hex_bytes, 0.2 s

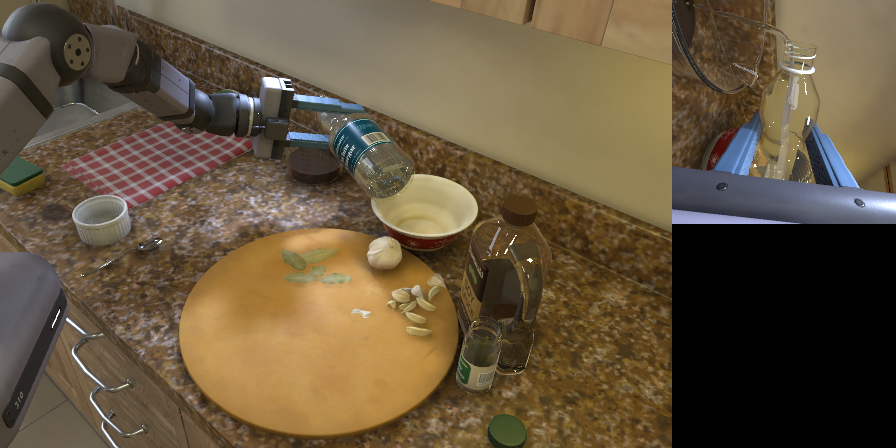R 33 500 929, 96 21 21, 20 -98 4, 53. Camera 655, 1 61 79, 100 -1 0

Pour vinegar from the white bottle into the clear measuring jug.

7F77F680D7F07F67D8AA0
